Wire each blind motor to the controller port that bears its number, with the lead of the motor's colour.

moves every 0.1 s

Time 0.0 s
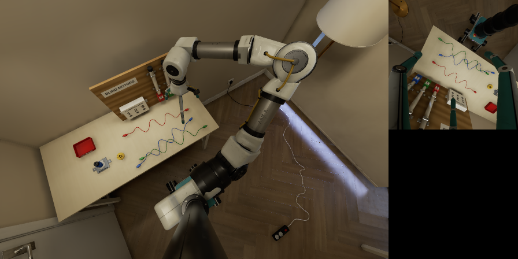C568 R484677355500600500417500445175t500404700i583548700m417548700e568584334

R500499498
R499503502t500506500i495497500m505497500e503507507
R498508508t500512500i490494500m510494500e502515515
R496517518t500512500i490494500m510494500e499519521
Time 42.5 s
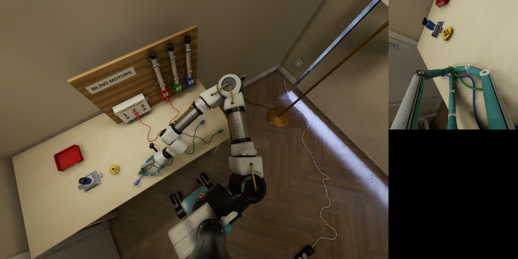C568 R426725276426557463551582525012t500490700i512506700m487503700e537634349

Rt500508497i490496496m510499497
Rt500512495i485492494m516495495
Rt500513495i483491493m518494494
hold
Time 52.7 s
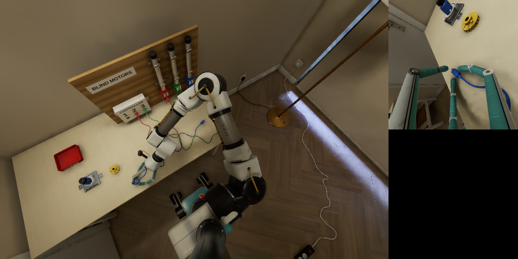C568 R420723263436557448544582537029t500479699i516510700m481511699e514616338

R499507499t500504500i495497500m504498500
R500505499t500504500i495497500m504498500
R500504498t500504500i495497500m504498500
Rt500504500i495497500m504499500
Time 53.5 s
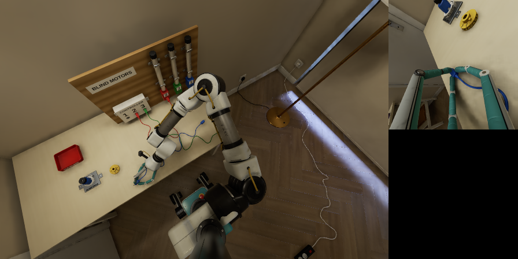C568 R420725263437557448544582536013t500489700i511505700m485506699e514618339

Rt500505500
Rt500503498i494497498m506499499
Rt500507496i488493495m512496496
R500501499t500511495i483491493m516493494
Ri484493494m515494495
Ri485494494
R501499499
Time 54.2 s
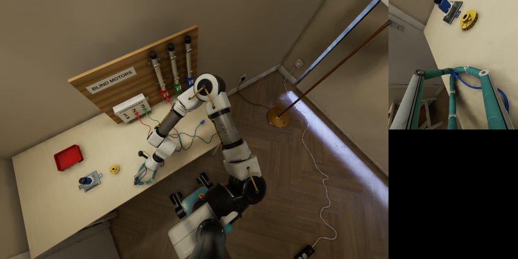C568 R420725263436557448544582536009t500491699i509504699m486505699e514619339

R502493500
R504484503500501500500
R504470512500508500500
R504462522500516500500t500507497i485493494m515493494
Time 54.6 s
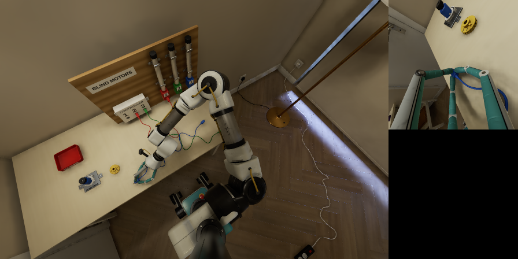C568 R421719266434557451546582534009t500493698i509505699m486506699e518615338

R501464529500523501500e571543534
R500473534500528501500e571575537
R497481538501531501500
R495483540501533501500
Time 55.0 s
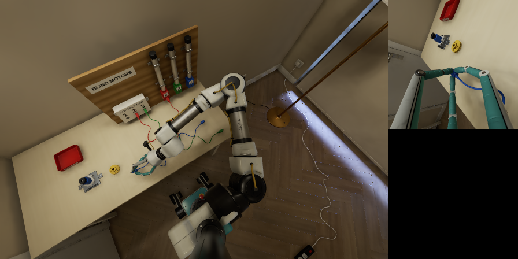C568 R420710279422557475554582518009t500492698i509504699m486505699e539633348

R493485539501533501500
R492487538501533501500i485494494m516495494e498531503
R491488537501533501500e486519501
R491489536501533502500e477513499
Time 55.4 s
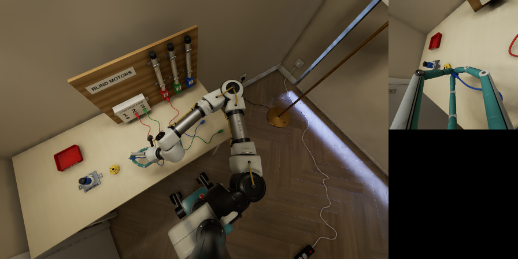C568 R417706294417556506556583497009t500493698i509505699m486506699e540646350

R491492536501532502500e472510497
R491494537501532501500e466501495
R491496537501532501500e461498492
R490496536501533501500e458499491
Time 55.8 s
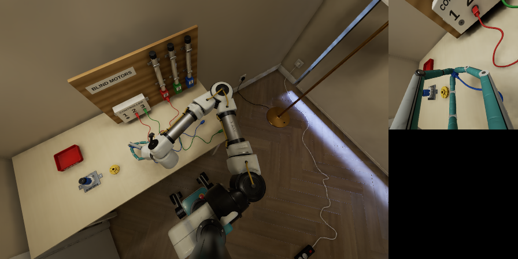C568 R414704310425555536550584477009t500493698i509505699m486506699e529647349

R490498536501533501500t500506498i484494494m516494494e458504489
R490500537501533501500e459507488
R489501538501532501500e460508486
R488502538501532501500e461500485
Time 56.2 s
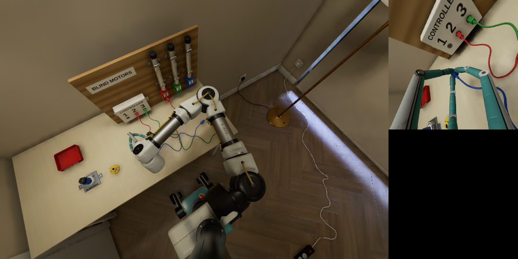C568 R412704325443554562536584461009t500493698i509505699m486506699e514649345

R486504539501529500500e464488484
R485505538501524500500e470479485
R485506533501515500500e482484490
R487507526i483495494e493494496
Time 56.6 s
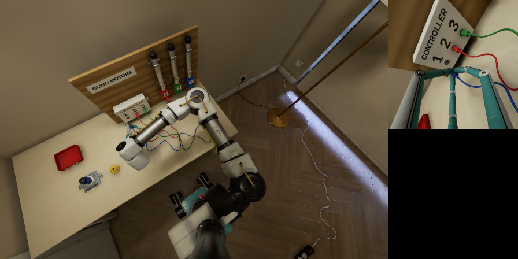C568 R409706339461553575525585453009t500493698i509505699m486506699e504644340

R492505515500502501500
hold
Rm516495494
Rt500506499
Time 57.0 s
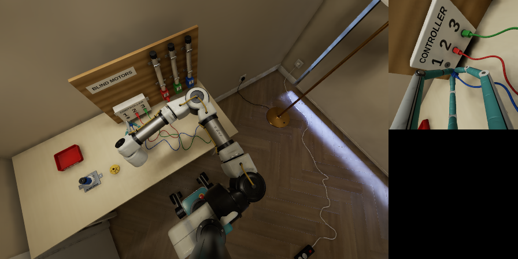C568 R408707342461553576524585453009t500493698i509505699m486506699e503644340

hold
R499499499t500508498i480493492m520493492
R498500503t500512495i475489488m526490489
R496500507499499499500t500513495i474489488m527489489
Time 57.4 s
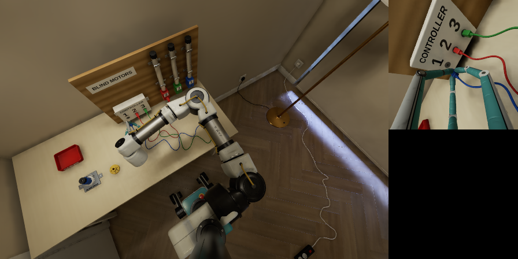C568 R407707342461553576524585453008t500494698i509505699m487506698e503644340

R495501510t500512495m527489488
R494501510499498499500i473489488
R494500509
R495499508
